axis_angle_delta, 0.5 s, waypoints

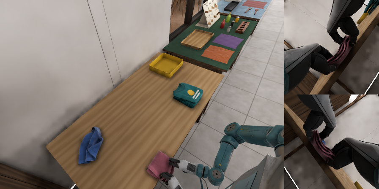R 433 -3 824, 70 5 -71, 67 29 68, 9, tips 16 35 123, 21 59 125, 4 59 125. L 432 88 824, 70 -5 -71, -67 29 -68, 9, tips 16 -36 123, 21 -60 125, 4 -60 125. Base. Camera 367 262 1719, 45 -49 -75, -78 -62 -7

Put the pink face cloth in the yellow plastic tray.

right position: 9.8 -1.9 16.5; rotation: 0.00 1.00 0.04 11.1; gripper: 0.0; thumb: 0.0 0.6 -0.2; index: 0.0 -0.5 -0.2; middle: 0.0 -0.3 -0.1
left position: 9.8 -1.8 16.5; rotation: 0.00 1.00 -0.02 11.1; gripper: 0.0; thumb: 0.0 -0.7 -0.2; index: -0.1 0.5 -0.2; middle: 0.0 0.3 -0.1
